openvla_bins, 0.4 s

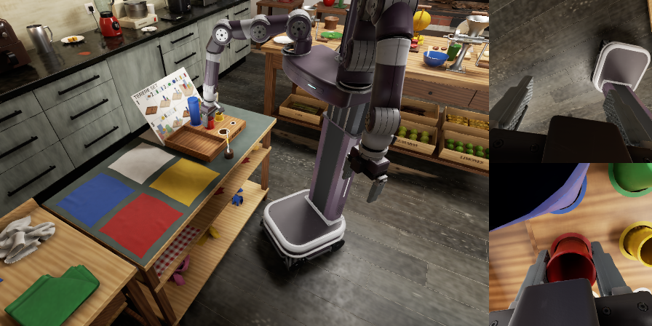R -201 -230 1566, -14 69 71, 50 -57 65, 53. L 335 67 820, 2 75 66, -42 -59 69, 94. Base. Camera 931, -2 -75 -66

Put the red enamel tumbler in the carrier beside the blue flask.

128 133 132 128 128 128 130 128 128 128 128 128 128 255 128 128 128
